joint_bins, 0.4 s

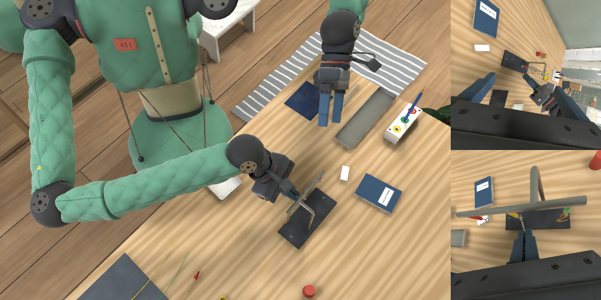R joints 76 5 -75 100 -118 73 46, 680 341 78, 25 53 -81, 74 -65 -20, 2. L joints 30 119 -29 140 -97 26 -78, 560 451 212, 73 -23 -64, 45 -54 71, 110. Torso joints 458. Camera 1023 169 974, -49 2 -87, 17 98 -7

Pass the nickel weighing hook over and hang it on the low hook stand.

120 136 119 144 73 101 130 8 128 128 128 128 128 128 128 255 128
